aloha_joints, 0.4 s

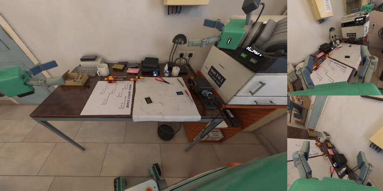R joints 111 94 88 138 66 22 17, 459 -328 437, 84 54 -7, 53 -79 31, 116. L joints 137 58 32 125 67 -25 30, 482 167 348, 41 -91 -7, -91 -41 -2, 116. Torso joints 265. Base. Head -17 45. Camera 119 -24 521, 67 -20 -71, -29 -96 0
[2.396, 1.017, 0.564, 2.182, 1.165, -0.429, 0.526, 1.00, 1.934, 1.644, 1.541, 2.409, 1.159, 0.382, 0.305, 1.00, 0.265, 0.000, 0.000, 0.000, -0.292, 0.786]

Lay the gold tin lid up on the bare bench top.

[2.392, 1.013, 0.564, 2.177, 1.164, -0.432, 0.529, 1.00, 1.934, 1.639, 1.540, 2.405, 1.161, 0.382, 0.304, 1.00, 0.265, 0.003, 0.003, -0.015, -0.292, 0.786]
